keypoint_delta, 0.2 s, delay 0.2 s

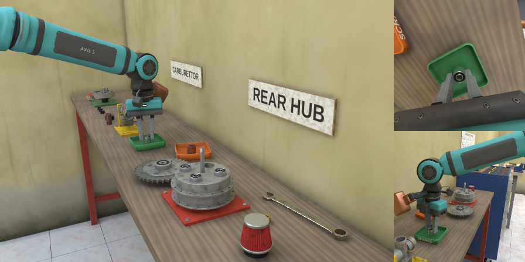R -175 351 1089, 0 100 0, -99 0 -16, 24. Camera 385, -1 30 95, 100 3 0

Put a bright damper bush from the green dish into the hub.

R503451495475500497523500504
